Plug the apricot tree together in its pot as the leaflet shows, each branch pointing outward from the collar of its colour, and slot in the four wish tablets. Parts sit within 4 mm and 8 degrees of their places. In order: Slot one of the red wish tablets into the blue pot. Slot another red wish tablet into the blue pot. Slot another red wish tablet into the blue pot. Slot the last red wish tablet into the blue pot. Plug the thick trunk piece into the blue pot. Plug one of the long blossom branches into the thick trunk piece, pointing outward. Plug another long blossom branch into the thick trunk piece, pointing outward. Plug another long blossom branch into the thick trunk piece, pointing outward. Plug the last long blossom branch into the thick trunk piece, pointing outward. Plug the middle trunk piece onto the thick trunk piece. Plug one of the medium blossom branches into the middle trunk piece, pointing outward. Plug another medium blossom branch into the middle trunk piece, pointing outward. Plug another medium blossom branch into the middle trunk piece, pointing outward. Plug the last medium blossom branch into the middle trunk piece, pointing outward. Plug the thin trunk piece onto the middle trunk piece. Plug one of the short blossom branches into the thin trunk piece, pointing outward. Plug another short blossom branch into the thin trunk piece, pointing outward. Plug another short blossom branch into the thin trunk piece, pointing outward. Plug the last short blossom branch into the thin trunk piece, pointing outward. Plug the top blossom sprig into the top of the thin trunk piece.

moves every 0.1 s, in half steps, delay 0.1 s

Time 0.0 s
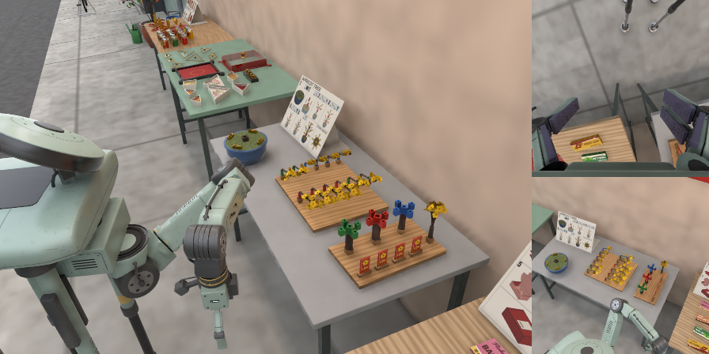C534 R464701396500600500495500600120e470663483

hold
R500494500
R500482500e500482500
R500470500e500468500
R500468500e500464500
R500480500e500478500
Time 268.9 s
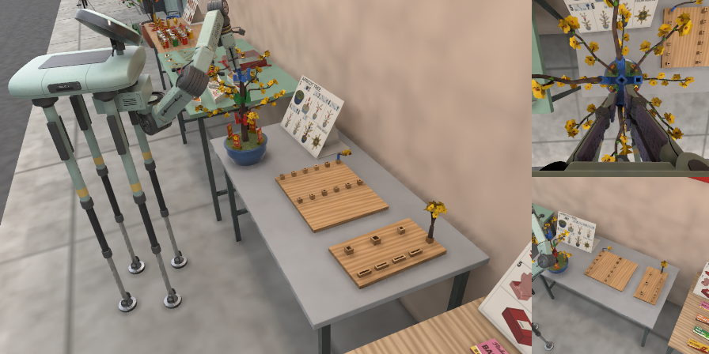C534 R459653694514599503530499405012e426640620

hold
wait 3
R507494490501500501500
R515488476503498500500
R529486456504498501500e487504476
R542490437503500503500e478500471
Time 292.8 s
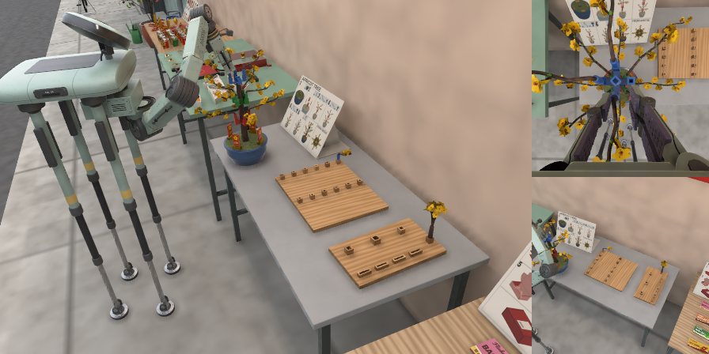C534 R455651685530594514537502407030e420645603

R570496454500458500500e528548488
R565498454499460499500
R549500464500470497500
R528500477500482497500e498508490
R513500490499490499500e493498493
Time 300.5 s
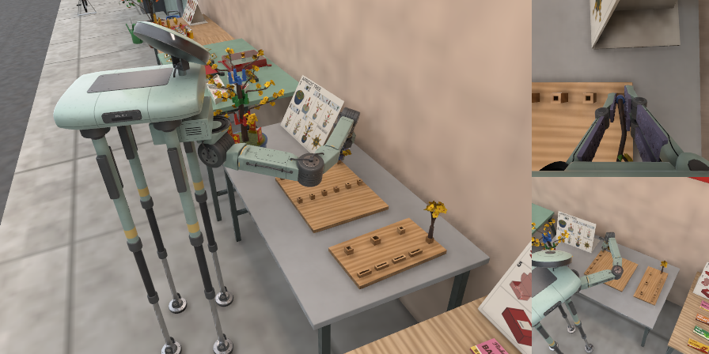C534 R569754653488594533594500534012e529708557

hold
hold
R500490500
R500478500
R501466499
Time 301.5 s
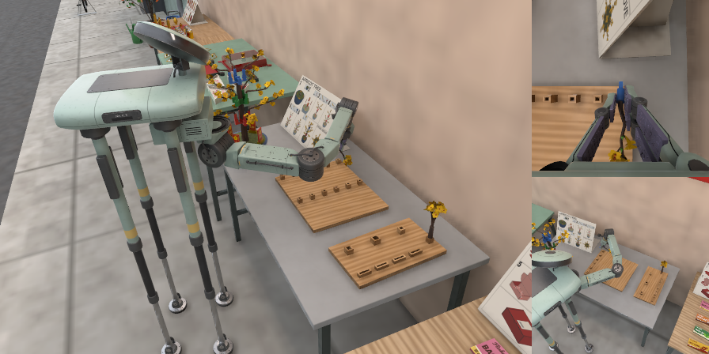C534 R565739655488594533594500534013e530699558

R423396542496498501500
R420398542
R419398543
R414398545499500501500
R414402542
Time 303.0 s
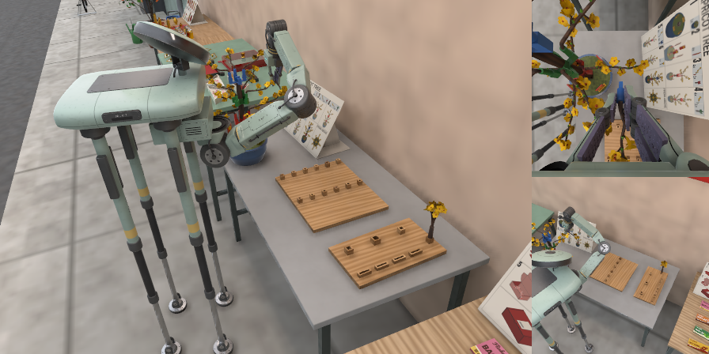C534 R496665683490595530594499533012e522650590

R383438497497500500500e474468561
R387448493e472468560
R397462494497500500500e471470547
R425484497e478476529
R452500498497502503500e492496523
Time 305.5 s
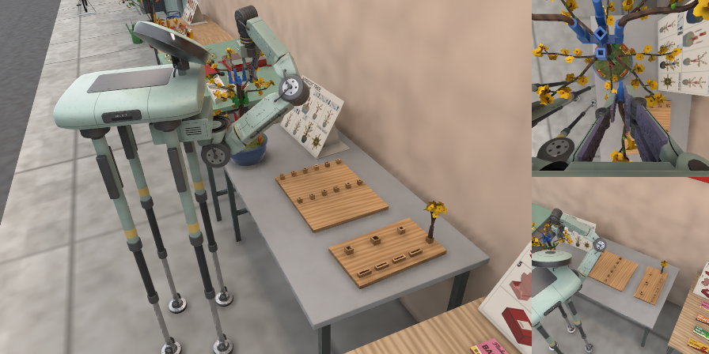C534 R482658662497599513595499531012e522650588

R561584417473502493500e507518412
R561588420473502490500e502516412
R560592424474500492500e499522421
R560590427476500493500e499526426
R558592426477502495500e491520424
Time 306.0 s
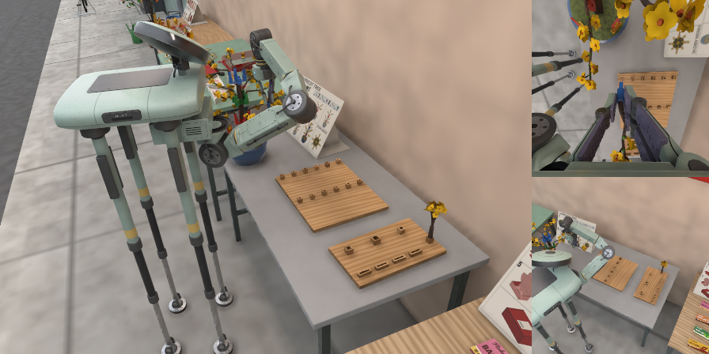C534 R497681642504600491595499530012e523656567

R557592427479502496500e481508422
R556592429480500495500e476504427
R556592426480500495500e474502432
R553590426483498495500e481516442
R553592426483498495500e478512445
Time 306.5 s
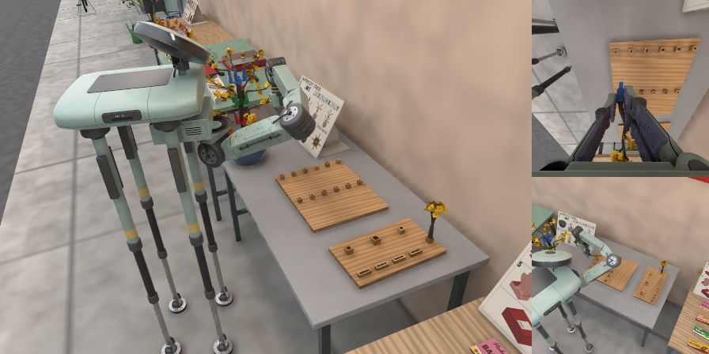C534 R512705623507596473596501529012e518659549

R553592426483498495500e477506449
R551590424483498495500e481514454
R550592423484498496500e488530458
R549592424484496496500
R544586432487496496500
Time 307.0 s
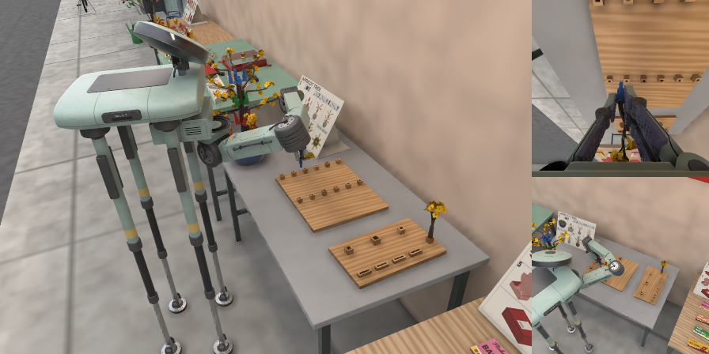C534 R525729603510591459595503531012e514664537

R539578443490496496500
R526558461493496496500
R515538481
R506516494
hold
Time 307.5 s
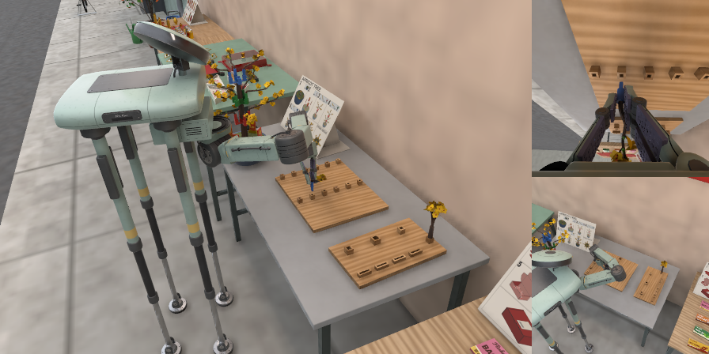C534 R532744592513587453594503533012e513670533

hold
hold
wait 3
R497508503503512500500
R497514506507524498500e501498501
R499514504507520498500e497484503
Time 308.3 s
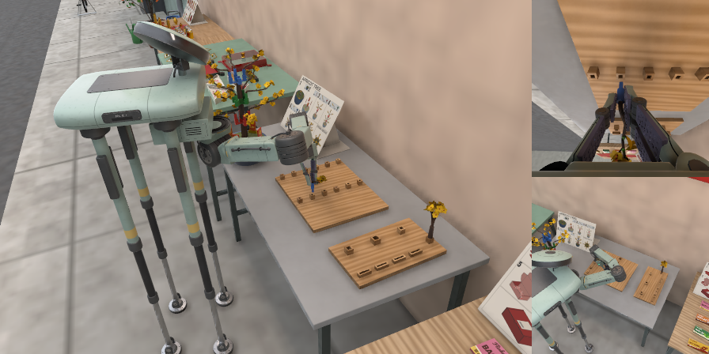C534 R532745592511588454596502528012e513670533

Re494478503
R500504500
R500506500
R500508500
R499506501
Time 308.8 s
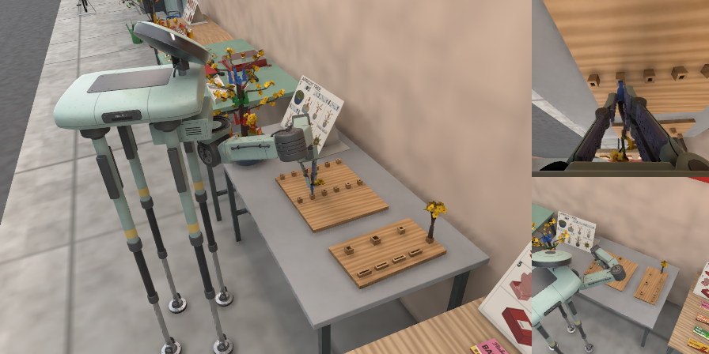C534 R532748593509589456597501522012e513668534

R499504501
hold
hold
R500508500
R500514500
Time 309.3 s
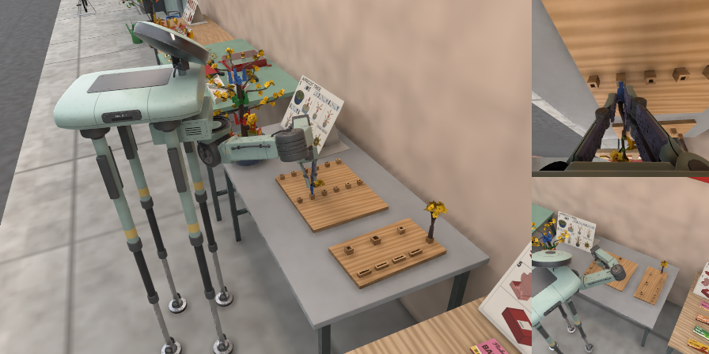C534 R532748592509589455597501522012e513668534

R501520501
R501518501
R500514503
R500510503
hold
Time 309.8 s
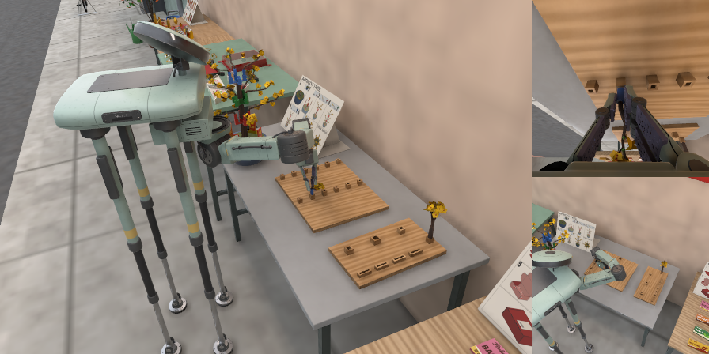C534 R532752592509589455597501522012e514670535

hold
hold
R500502503501500501518
hold
hold
hold
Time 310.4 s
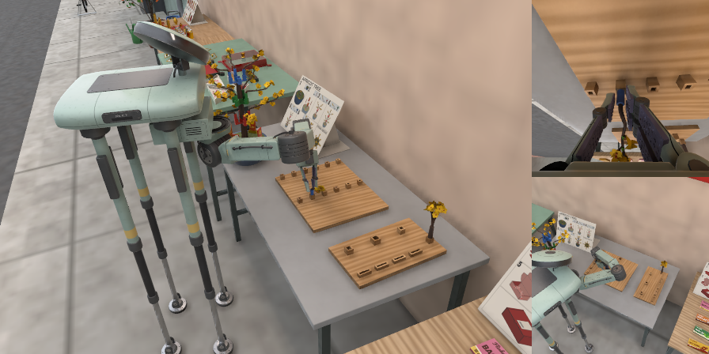C534 R532753593508589455597502522025e514671535

hold
hold
R501494499
R500484500
R500474500
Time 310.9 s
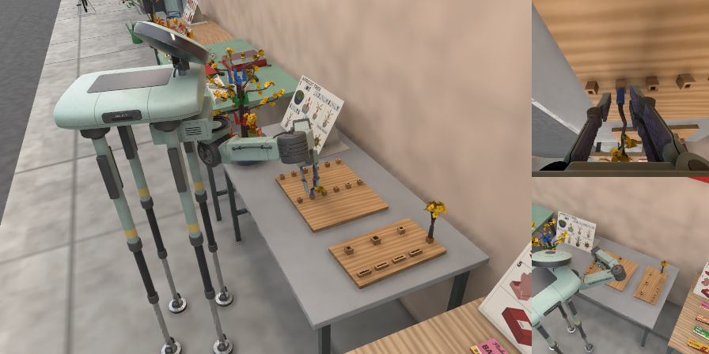C534 R532751593508589456597502522030e514670534

R500464500
R501458499504498501500
R501456499511498503500
R501464496526496508500
R504474493543494514500
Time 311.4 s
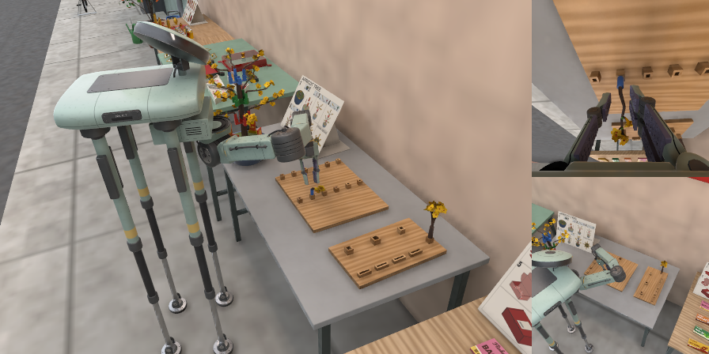C534 R532741592507593464597502524030e508667528

R507480490560492516500
R506486489571490519500
R503494489570490517500
R501506490555492515500
R501516493535494509500
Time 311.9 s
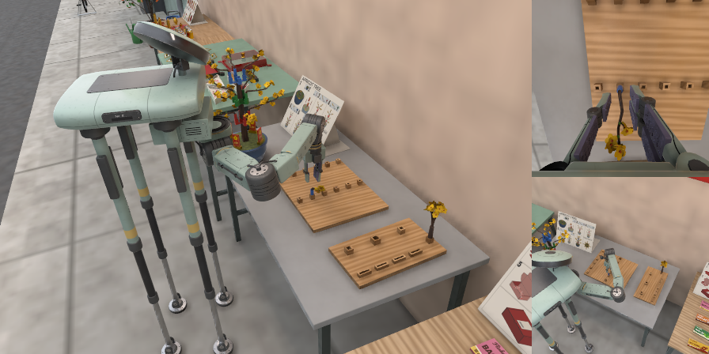C534 R533739590493598518594500533030e485689505

R500524497518496507500
R499524499509498503500
hold
hold
hold
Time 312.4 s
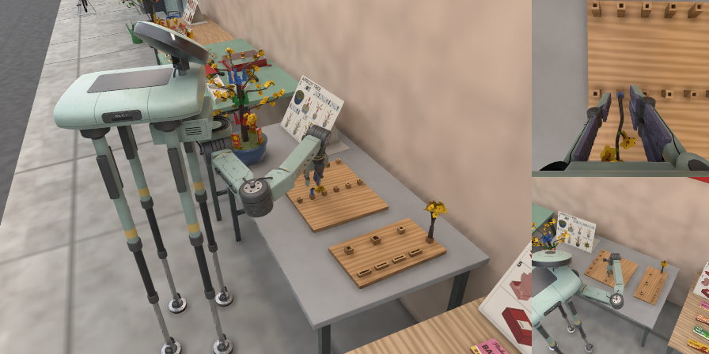C534 R533742589490596526594500535030e482695504

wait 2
R500512500
R500526500500502500500
R500544500
R500552500
R500546500
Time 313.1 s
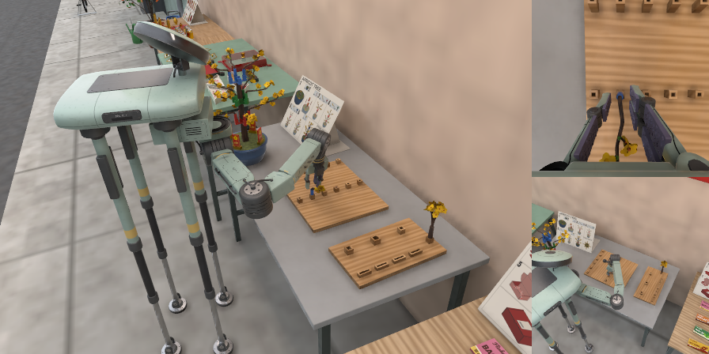C534 R533749589491596526594500534030e482699503

R500530500
R499516499
hold
hold
R499500501500500500470
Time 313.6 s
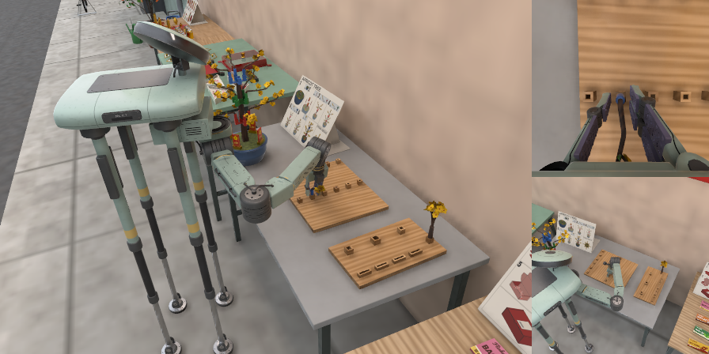C534 R533755589491596526594500534030e481701503

hold
R500500500
hold
hold
hold
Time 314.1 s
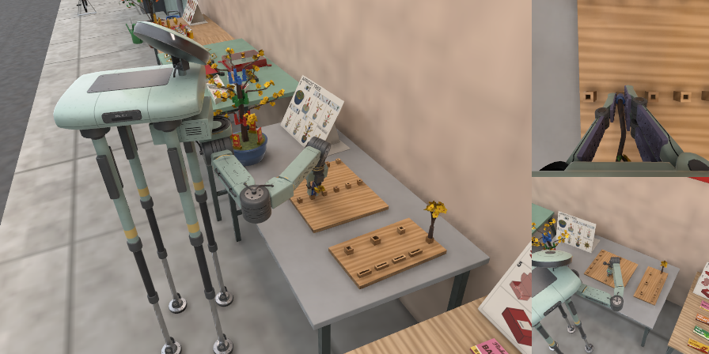C534 R532755589491596526594500534012e481701503

hold
hold
hold
hold
R500490500
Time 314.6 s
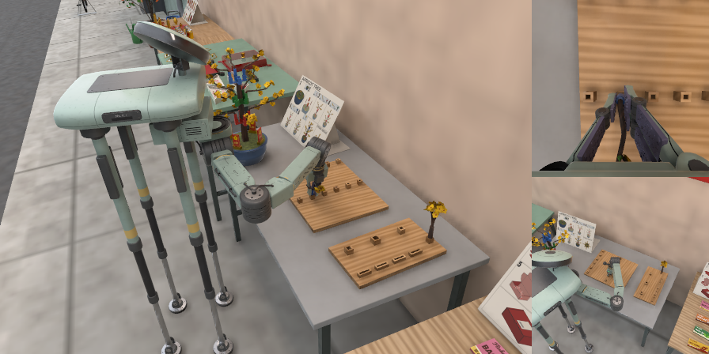C534 R532755589491596526594500534011e481701503

R500478500
R501466499
R500458500
R493448513
R482438530499498501500
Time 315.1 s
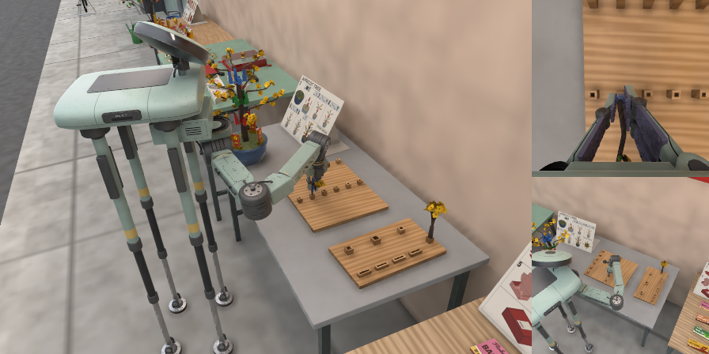C534 R532746590491596526594500534011e482696503

R467422554496498501500
R454410573494498503500
R447406583494496503500
R443404587494496503500
R442408586497496503500
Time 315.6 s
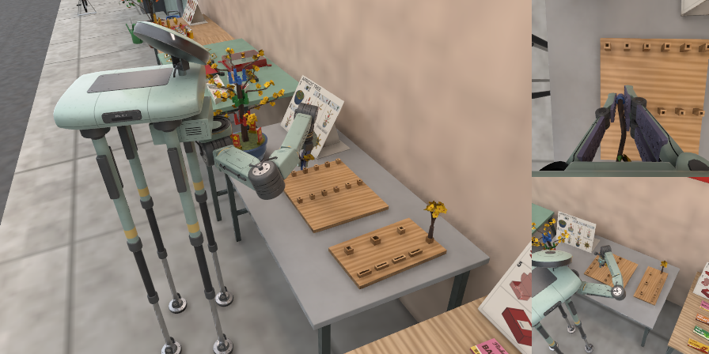C534 R521723608489597521593502536011e495679512

R440410584499496501500
R437408587499496501500
R437410584499496501500
R437412584e551448583
R435410584e562470597
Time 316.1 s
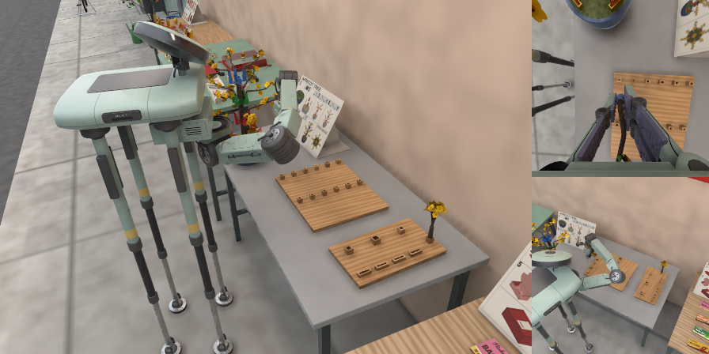C534 R505699630489598518592503539011e507660531

R436412583500498500500e559472602
R432410584e554468617
R432412584e547470627
R432412584501502501500e538472635
R433414586e519462633
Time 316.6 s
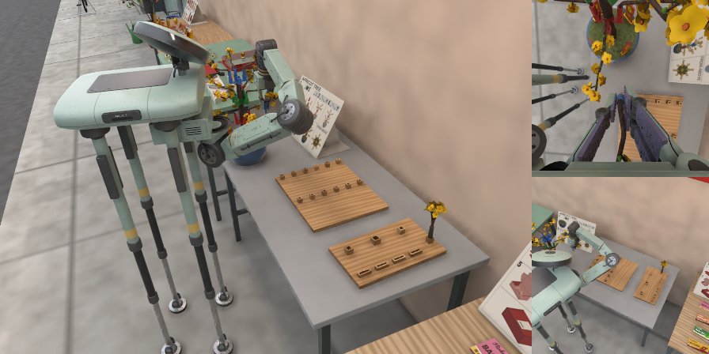C534 R487677651489598517592503540011e519652561

R430416589501504499500e505460636
R430418591501506499500e493466644
R433422591501506499500e485474644
R439432588503506500500e473476633
R446446578501508499500e469484618
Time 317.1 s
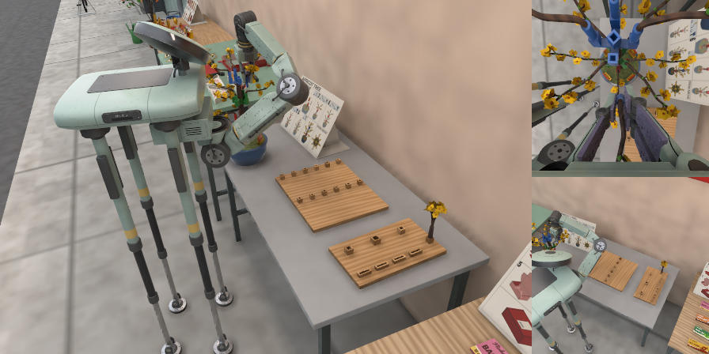C534 R470656673490598518593502536011e517643597

R464470557e476492580
R481488537501504499500e484494543
R493500518
hold
hold
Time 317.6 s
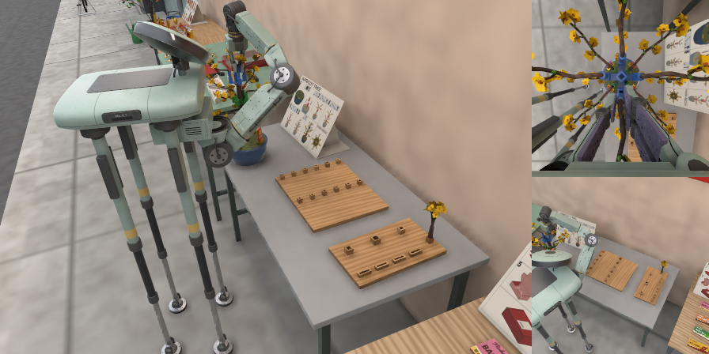C534 R464652682492598519594501533011e512641608

hold
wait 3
R500500503500504500500
R499500507499506501500
R500502506
R500504503
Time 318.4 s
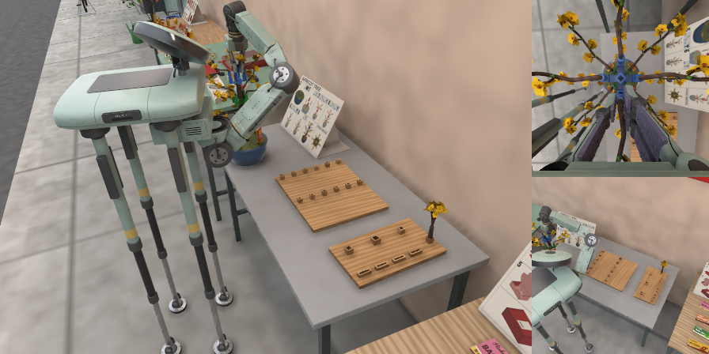C534 R464652683492598518595502530011e512641609

R500508500
R500512500
R501520499
R501524499
R501524499
